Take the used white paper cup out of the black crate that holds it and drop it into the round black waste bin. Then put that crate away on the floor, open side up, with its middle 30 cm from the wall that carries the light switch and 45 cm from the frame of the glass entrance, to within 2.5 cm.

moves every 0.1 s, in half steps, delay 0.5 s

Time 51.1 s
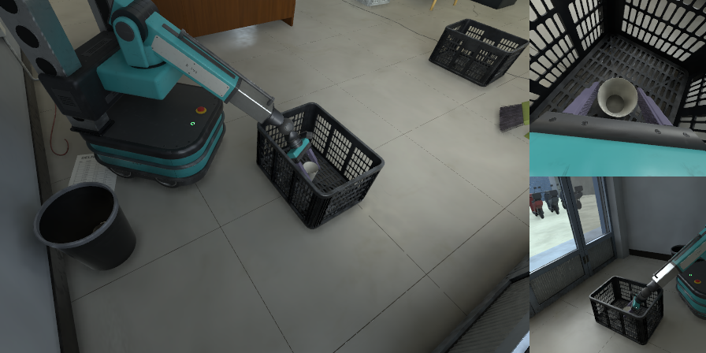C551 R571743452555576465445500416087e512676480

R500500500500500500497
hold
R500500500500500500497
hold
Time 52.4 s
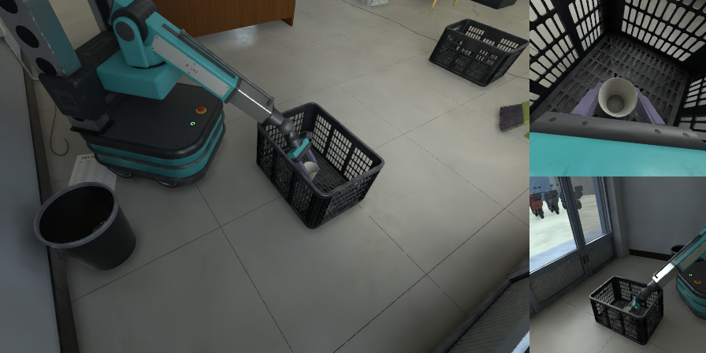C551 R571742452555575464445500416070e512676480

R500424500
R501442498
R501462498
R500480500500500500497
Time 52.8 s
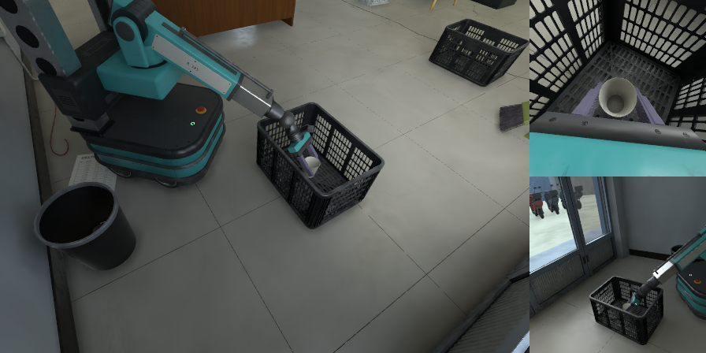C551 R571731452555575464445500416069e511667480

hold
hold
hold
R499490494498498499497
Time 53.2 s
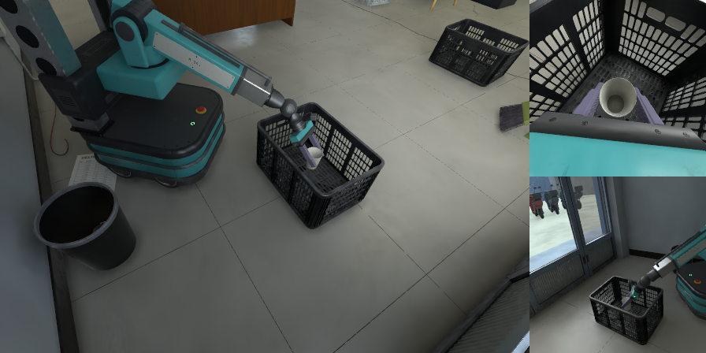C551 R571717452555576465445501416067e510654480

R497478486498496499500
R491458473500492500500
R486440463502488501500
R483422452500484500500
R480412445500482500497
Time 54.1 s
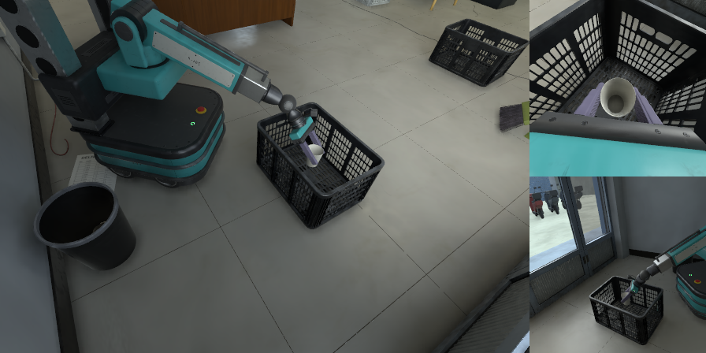C551 R569707447557576468450500413064e507644474

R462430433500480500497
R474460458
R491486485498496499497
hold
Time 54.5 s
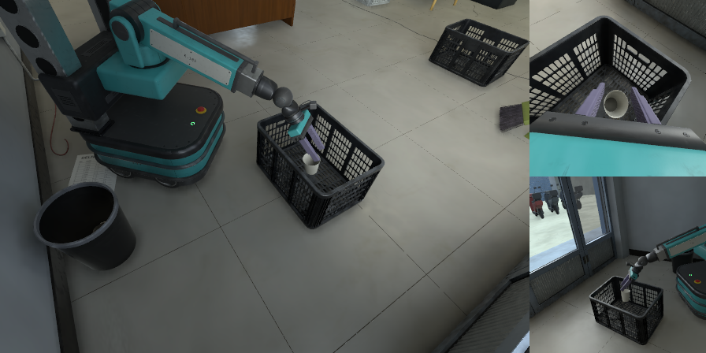C551 R564688435560576476462501407061e499628460

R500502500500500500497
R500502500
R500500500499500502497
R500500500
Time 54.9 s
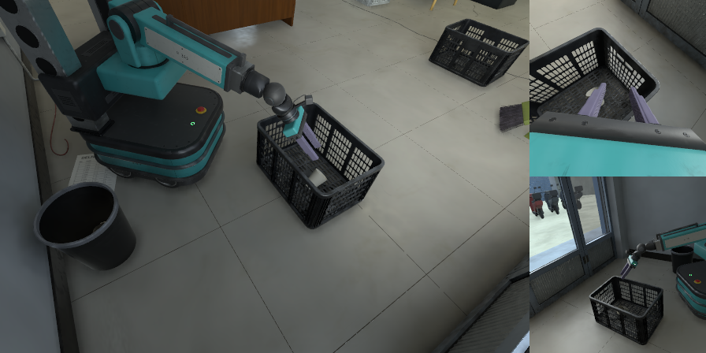C551 R557674423563576484474501403056e491616445

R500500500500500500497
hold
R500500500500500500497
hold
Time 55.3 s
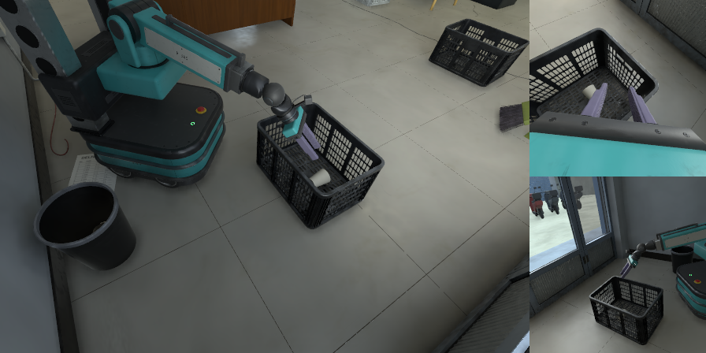C551 R557674423563576484475501403050e491616445

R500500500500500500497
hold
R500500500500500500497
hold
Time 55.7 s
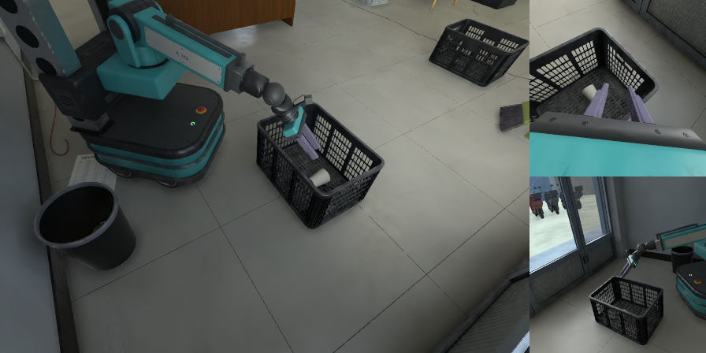C551 R557674423563576484475500403044e491616445

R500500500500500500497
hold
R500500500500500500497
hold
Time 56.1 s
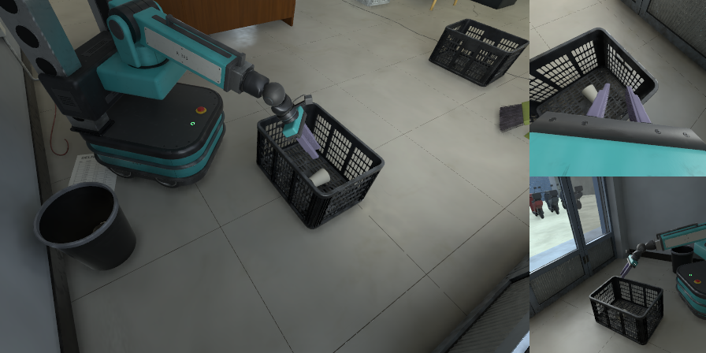C551 R557674423563576484475500403038e491616445

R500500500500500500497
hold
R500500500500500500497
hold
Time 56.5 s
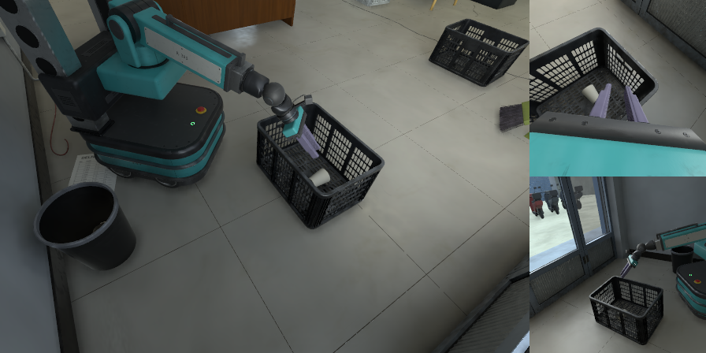C551 R557674423563576484475500403032e491616445

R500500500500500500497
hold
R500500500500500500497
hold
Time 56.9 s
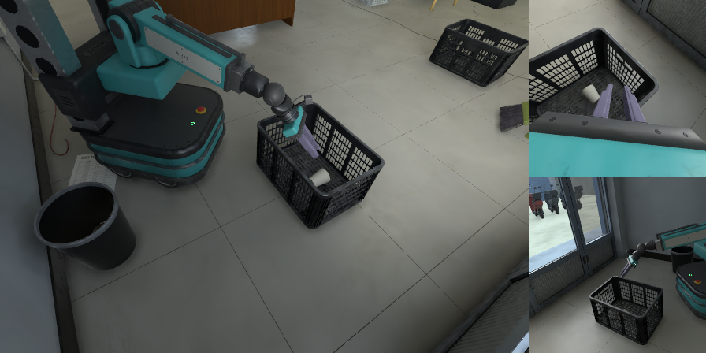C551 R557674423563576484475500403026e491616445

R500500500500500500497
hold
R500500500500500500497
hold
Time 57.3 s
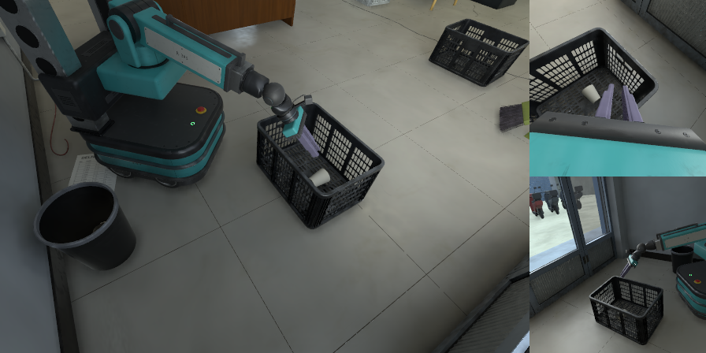C551 R557674423563576484475500403020e491616445

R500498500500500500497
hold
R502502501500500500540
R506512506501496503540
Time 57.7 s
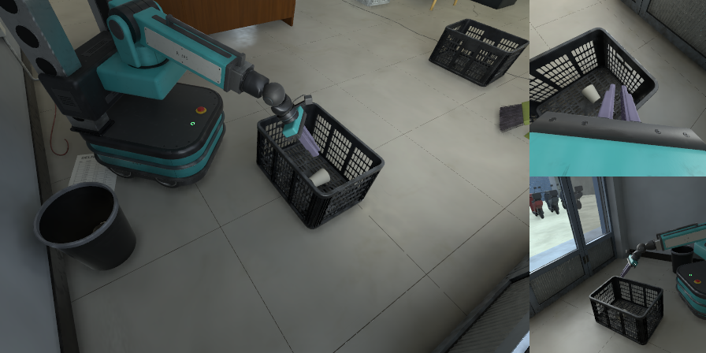C551 R557674423563576484475500403014e491616445

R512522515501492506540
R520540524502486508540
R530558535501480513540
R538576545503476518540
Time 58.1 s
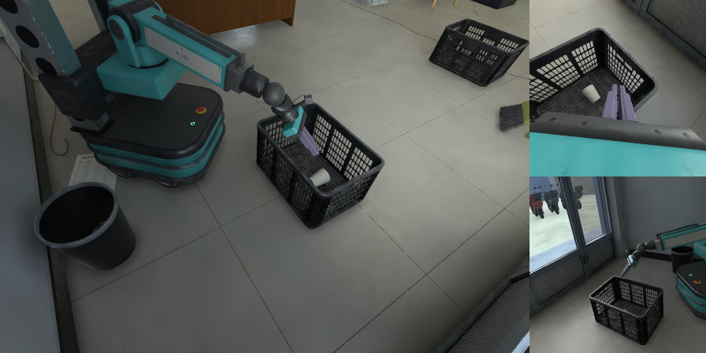C551 R557674423563576484475500403005e491616445

R539586551502472520540
R542588553502470520540
R541588552500468519530
R541590552500468519500
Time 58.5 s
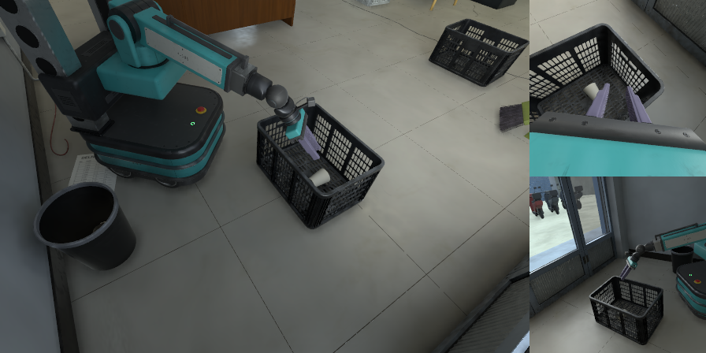C551 R559679426561579488480500402045e495619445

R537592550498468518500
R534594547498468515500
R527590540497468512500
R517580530500470504500
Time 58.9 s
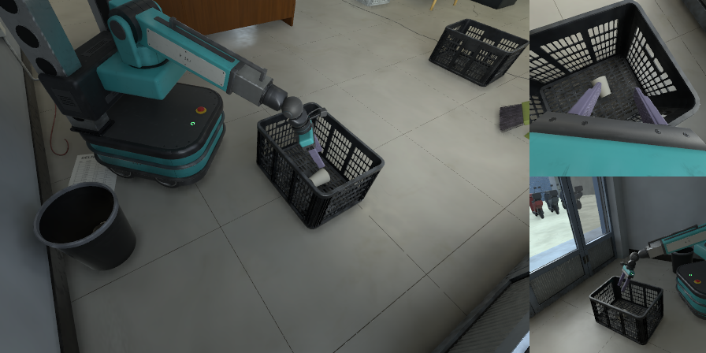C551 R567696436551586499499500400085e510629446

R505564518501474498500
R499542509502482497500
R498522503501490498500
R498508499
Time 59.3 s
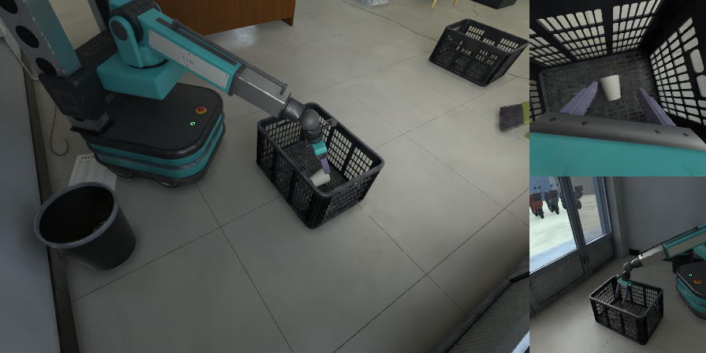C551 R576716446539592509523500403096e526643448

hold
hold
R502510501501500498497
R503524502
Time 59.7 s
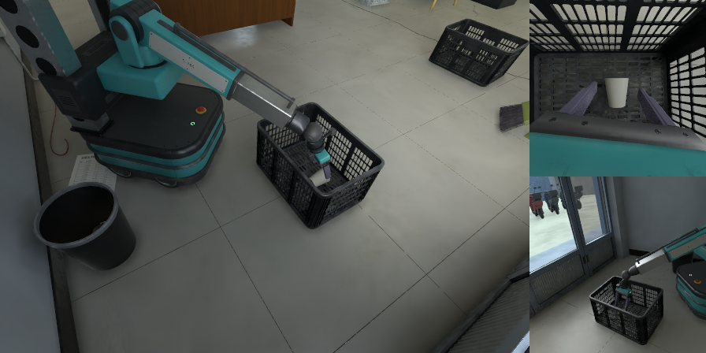C551 R578729451535592516540500408096e531655447

R508544503
R510560504
R511570505500500500497
R508568505
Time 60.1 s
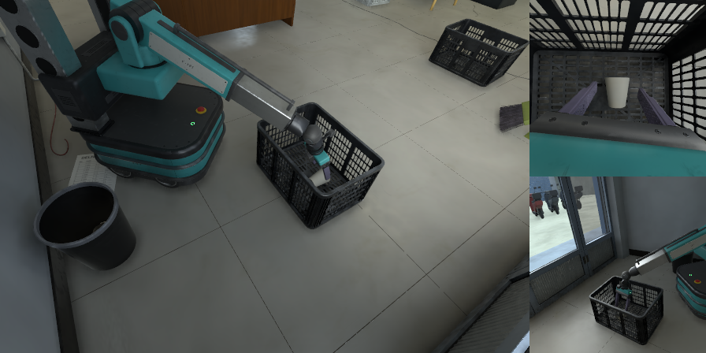C551 R577731450535592516542500409096e531656447

R508552503498500499497
R503534502
R502516501500500500497
hold
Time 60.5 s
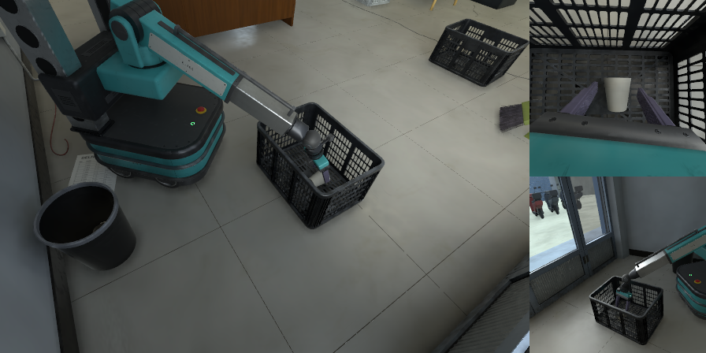C551 R579739451536592517542500409093e532664447

R500500500499500502497
hold
R500498500500502500497
hold
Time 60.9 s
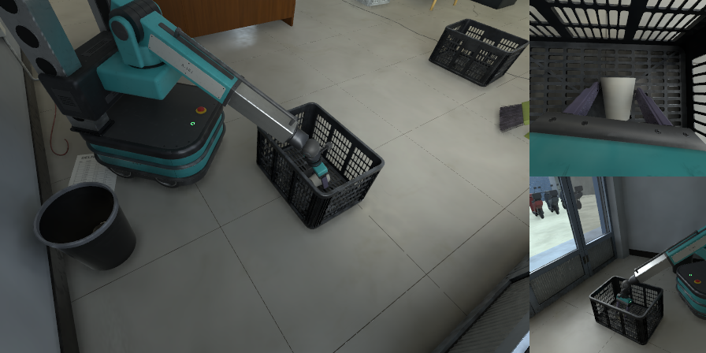C551 R580750452536592516542500409087e534674447

R500500500500500500497
hold
R500500500500500500497
hold
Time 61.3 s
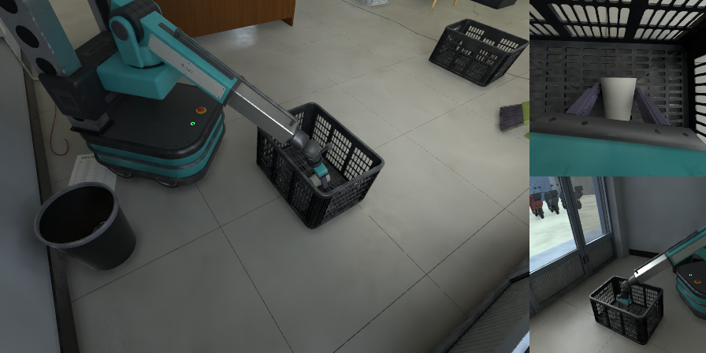C551 R580751452535592516542500409081e535675448

R500500500500500500497
hold
R500500500500500500497
hold
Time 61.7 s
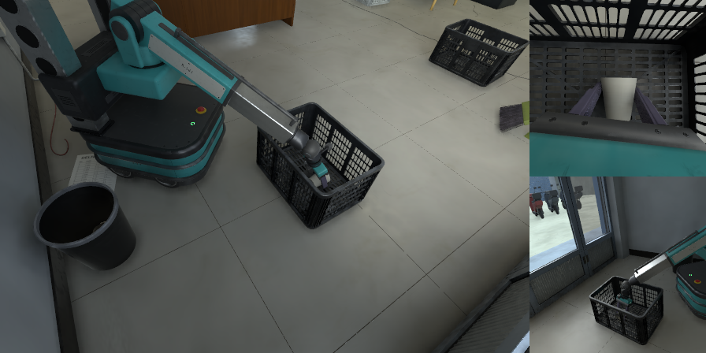C551 R580751452535592516542500409075e535675448

hold
R500498500500500500497
R500492500
R500480500
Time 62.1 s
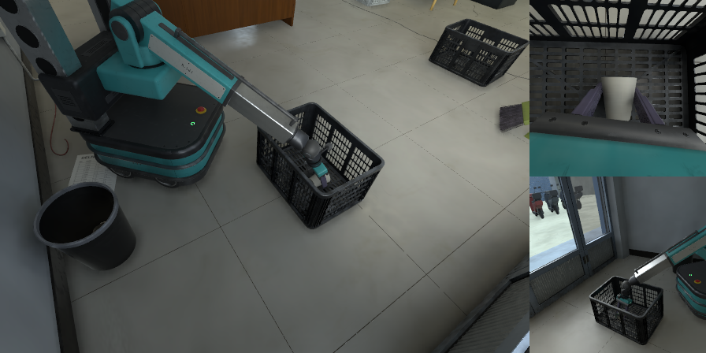C551 R580751452535592516541500409069e535675448

R500462500500500500497
R501442498
R500424500
R500414500500500500497
R500420500
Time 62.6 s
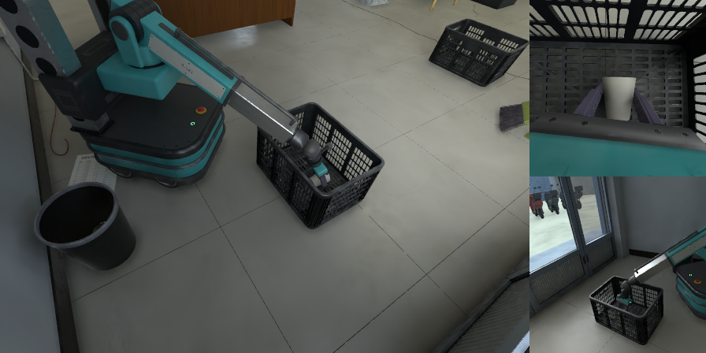C551 R580750452536592516541500409066e535674448

R500434500
R500454500500500500497
R500472500
R500488500
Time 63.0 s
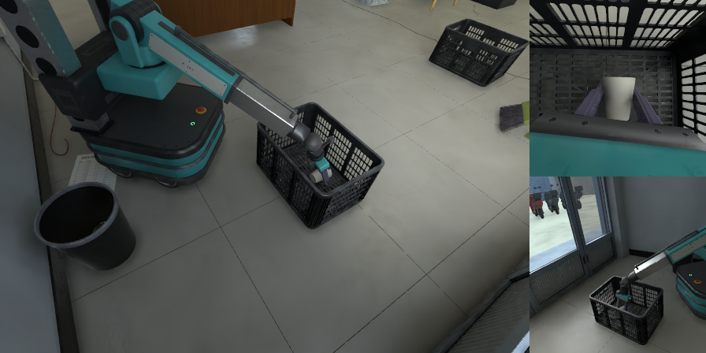C551 R580739452536592516541500409064e534664448

R502496501500500500497
hold
R500500500
hold
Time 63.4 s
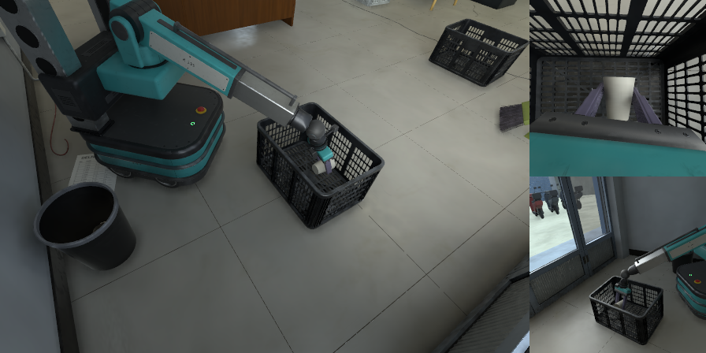C551 R580725452536592516541500409062e533652448

R497494498500500500497
R494486494
R487468487
R477448481501500498500
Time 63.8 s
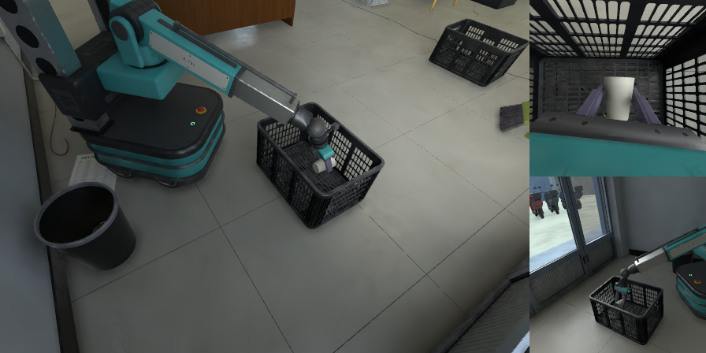C551 R581723452536592516541500409060e533650448

R465428473
R459414467
R455408462501500498497
R450408459
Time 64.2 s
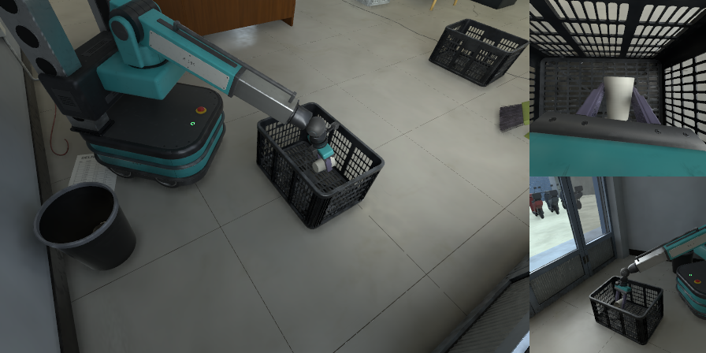C551 R580721451536592516541500409059e533649448

R445410456
R442416454501500498500
R435424450
R429432448501502498500
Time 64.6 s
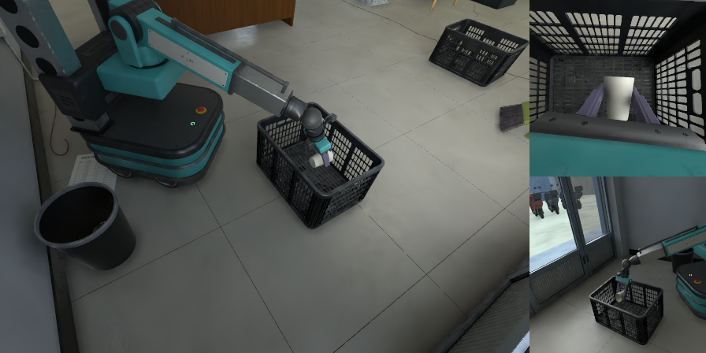C551 R572706445537592516541499409059e525637444

R424438445
R421448441
R418456439501502498500
R413464438
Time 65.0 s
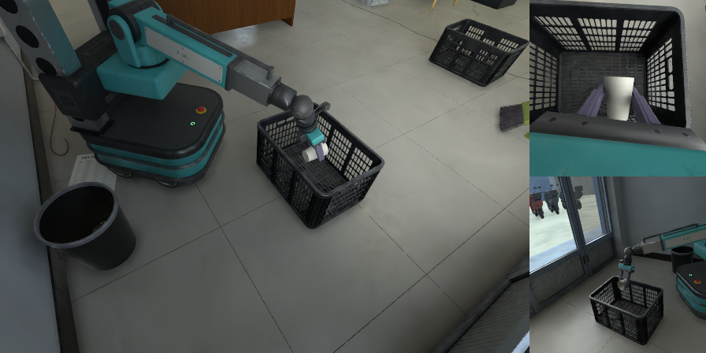C551 R560687436538591517541500409058e514621436

R411470439501502498500
R410476436
R410480436500502500500
R409482438500502500500
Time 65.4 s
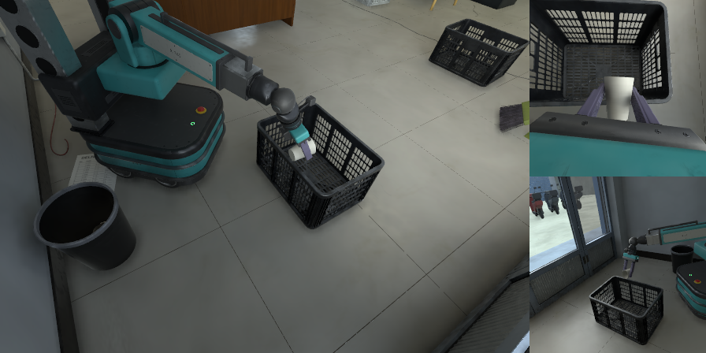C551 R544675424539590517540500408058e498610427

R406484439501504498500
R405488438
R405492440500504500500
R405494440500504500500
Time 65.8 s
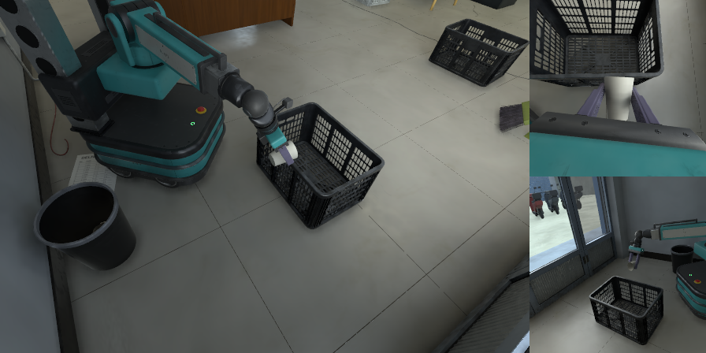C551 R525669411541590517539500408058e481605417

R403496444500506500500
R401496443500506500500
R401498447500506500500
R400498449500508500500
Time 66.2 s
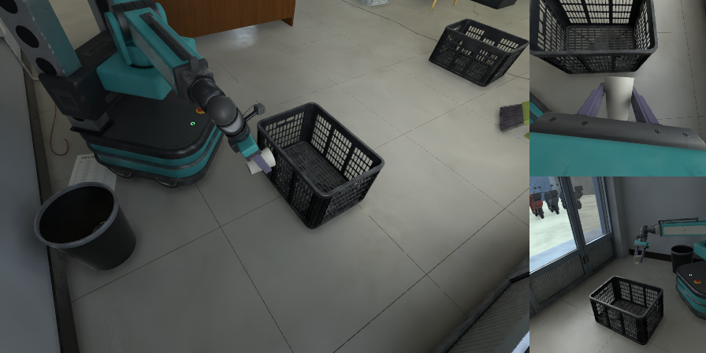C551 R505666398543589517537500407058e463602407

R399500450500510500500
R398500452500510500500
R396502456500510500500
R395502457500512500500
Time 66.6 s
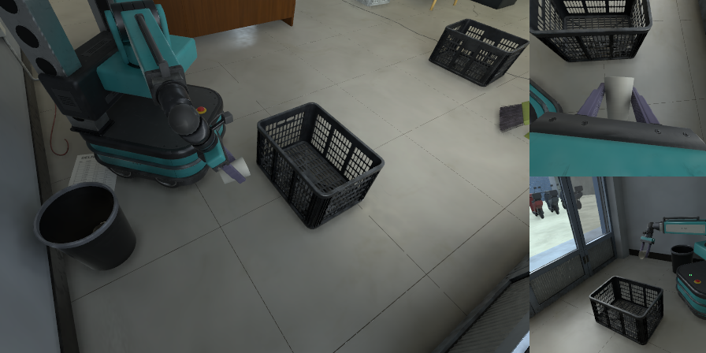C551 R485665386544588516533500406058e445602399

R394504462500514500500
R394506466500516500500
R392506470500518500500
R390506471500518500500
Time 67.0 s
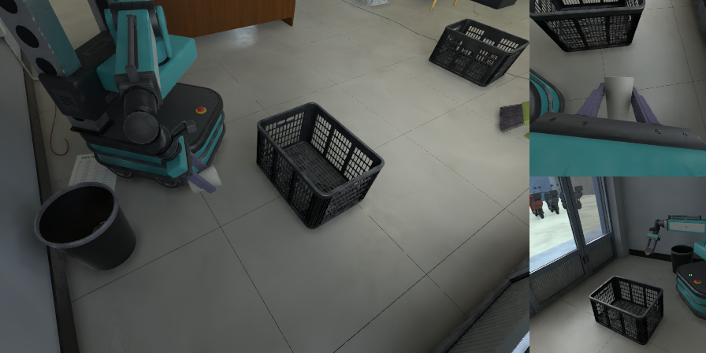C551 R463664376546588513526500404058e427602392

R390508476500520500500
R390512480500522500500
R389516482498524499500
R389518485498524499500
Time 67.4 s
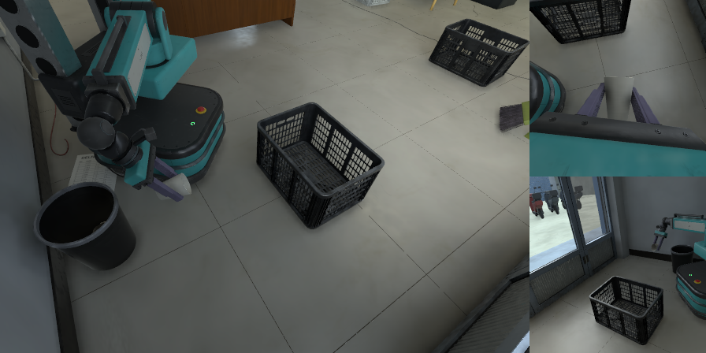C551 R441665368548587508516500401058e407603388

R390522487500526500500
R390528490500528500500
R391534493500530500500
R393540494500530500500
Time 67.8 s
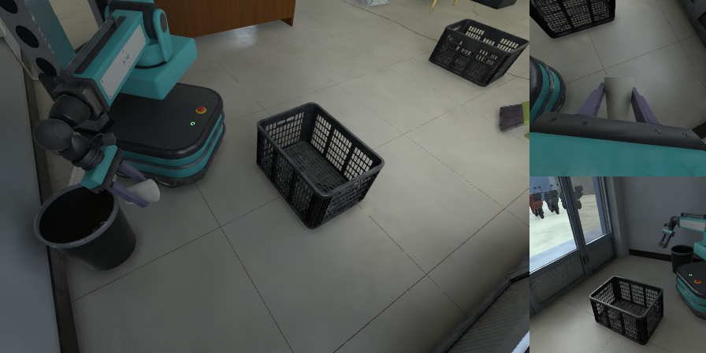C551 R418667364550586501501500400058e387604388

R396546496500530500500
R398552497500530500500
R408552499500530500500
R421550498500526500500
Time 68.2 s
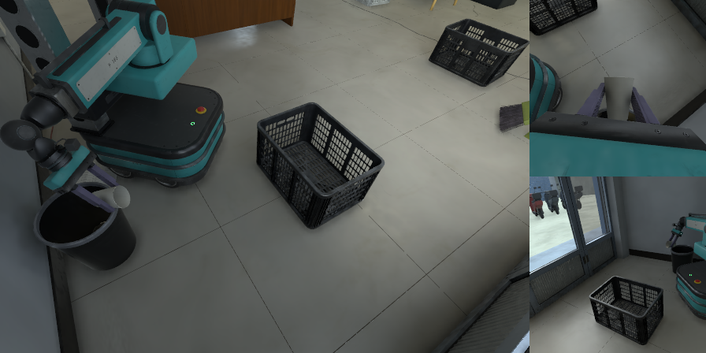C551 R394672361551586490482500402058e368609391

R440542498499520502500
R461530499499514502500
R480516502502508501537
R492506502502504501500
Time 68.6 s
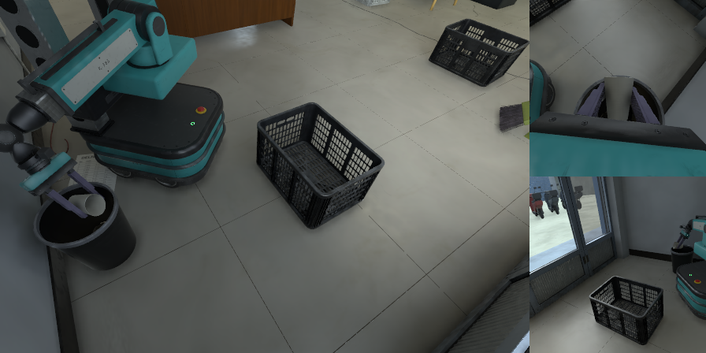C551 R373682361549585479461500408058e351617397

hold
hold
hold
hold
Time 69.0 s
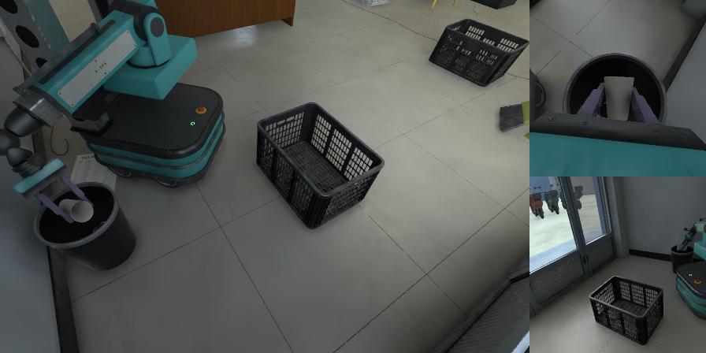C551 R362690361546584473449500414058e342624401

hold
hold
hold
hold
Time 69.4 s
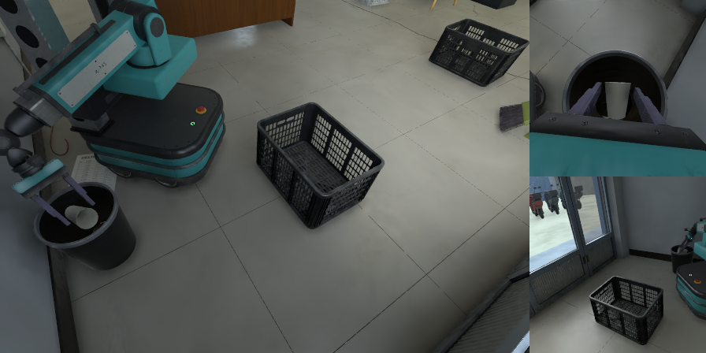C551 R361690361545585473448500415087e341625401

hold
R509494496498498499500
R520486494499498497500
R542472489500496496500
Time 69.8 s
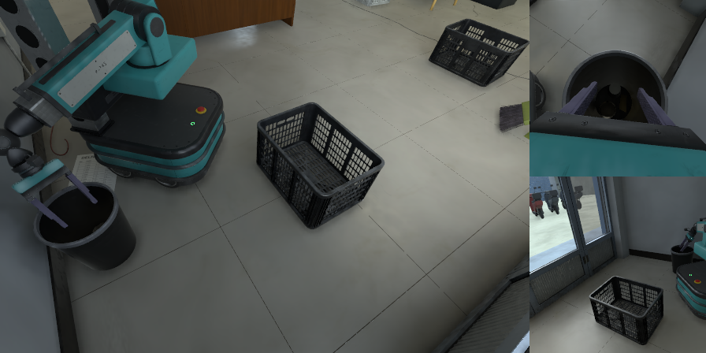C551 R361690361545585473448500415095e341625401

R563462486499492494500
R584458482498490492500
R600458480499490490500
R608464483501490491500
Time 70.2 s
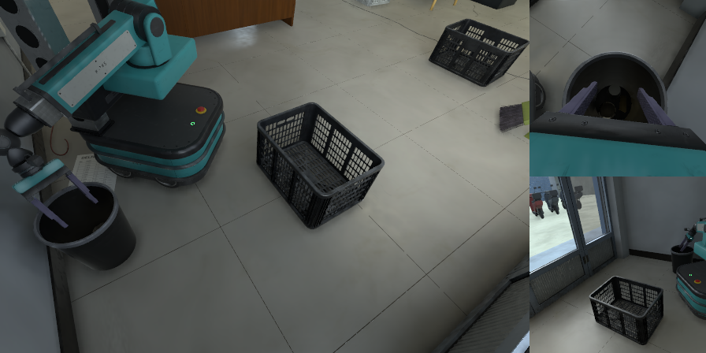C551 R362690360546584472449500414095e342624401

R611468485500490493500
R615476487500490493500
R615484490500490493500
R613490493500490493500
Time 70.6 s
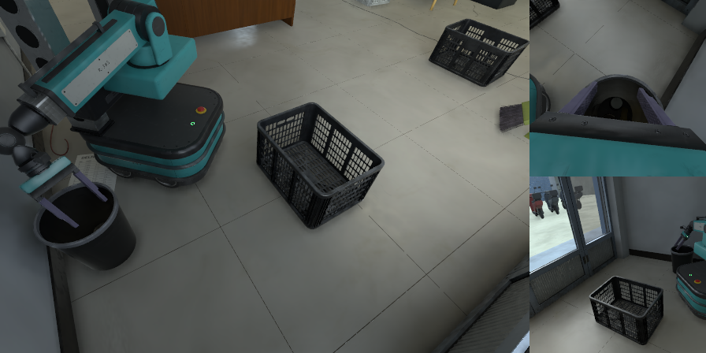C551 R376682357551582475453502412095e349620398

R614494496499492494500
R614498499500492496500
R615502501500492496500
R613504505
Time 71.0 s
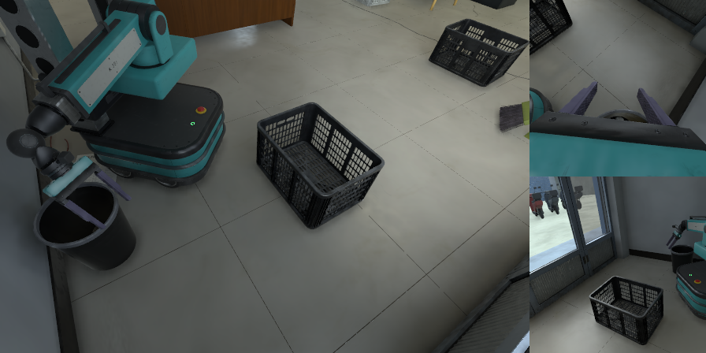C551 R400676354556580479460504408095e365616393

R612506509501496498496
R613508512
R612510514500496500488
R611510518
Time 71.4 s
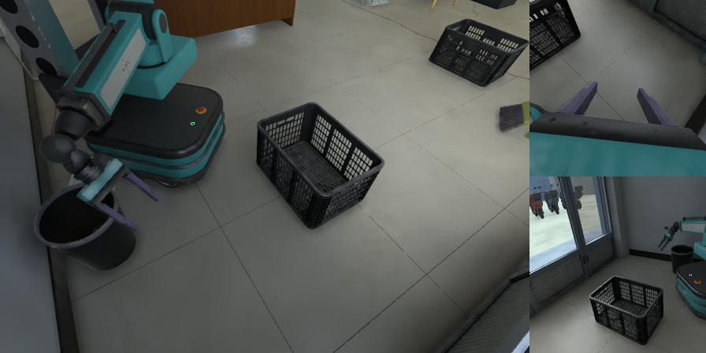C551 R424675353560578483466506406095e382616390

R609508522500498500491
R609508526502500501500
R610508529502502501496
R607510532500504500500
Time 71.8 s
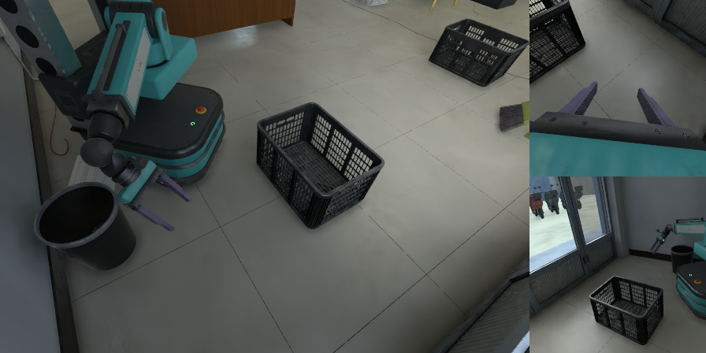C551 R448677355561578485469506405085e401617390

R605508536500504500500
R604508542502504501500
R604506544502504501500
R599506548500506500500
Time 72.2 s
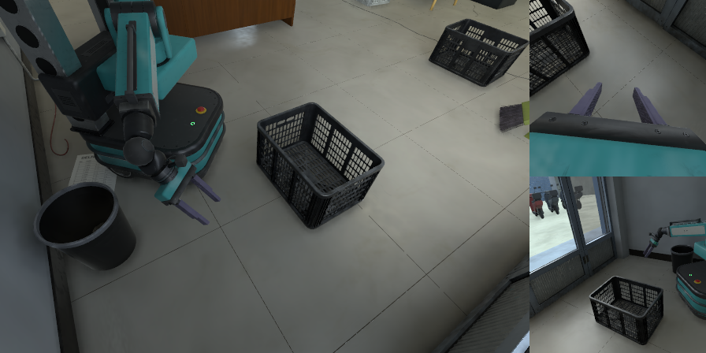C551 R471679360560579486469507405070e420618392

R597506552498508499500
R597504556498510499500
R596502561500510500500
R592502565501510498500
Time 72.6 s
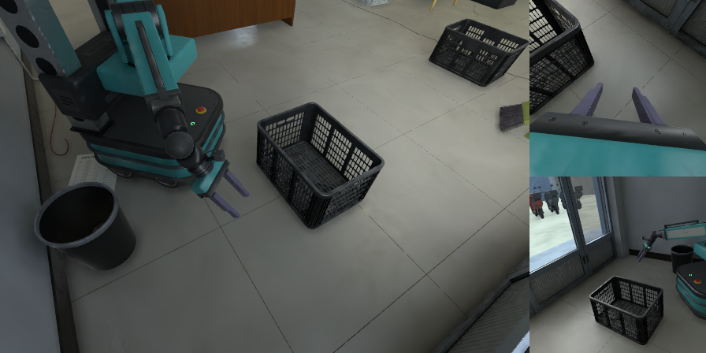C551 R493681367558580485466507406070e439619399

R589502565499510497500
R586500570499512497500
R585498572499512497500
R582498576499512497500
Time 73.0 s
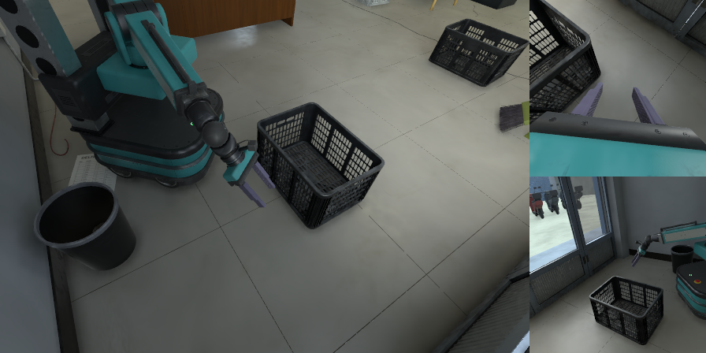C551 R514682378557580480460506408070e457620410

R579498578498514496500
R576498581498514496500
R575496583498514496500
R573496584499514497500
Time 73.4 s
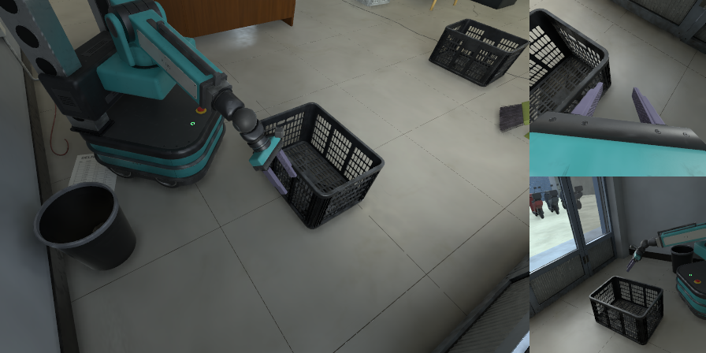C551 R533682393556579475453506412070e473621424

R569496586499516497500
R568498588498516496500
R568498588497516498500
R566500587498516499500
